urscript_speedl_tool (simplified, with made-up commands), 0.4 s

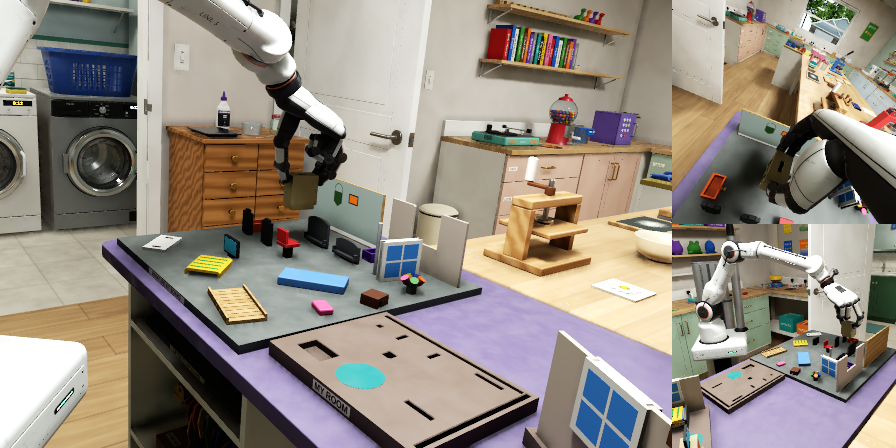R -46 216 1159, -9 98 19, 87 -2 49, 53, tips 22 29 176, 33 102 178, 9 102 178, -14 60 79, -31 60 72. Base. Camera 378, 2 26 96, 100 -10 0

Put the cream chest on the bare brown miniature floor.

speedl(in_tool([-0.163, -0.072, -0.035, 0.13, 0.02, -0.63]), a=5)
rq_move(185)
set_thumb([0.000, 0.000, 0.000])
set_index([0.000, 0.000, 0.000])
set_middle([0.000, 0.000, 0.000])
set_ring([0.000, 0.000, 0.000])
set_little([0.000, 0.000, 0.000])
set_base([0.000, 0.000, 0.000])
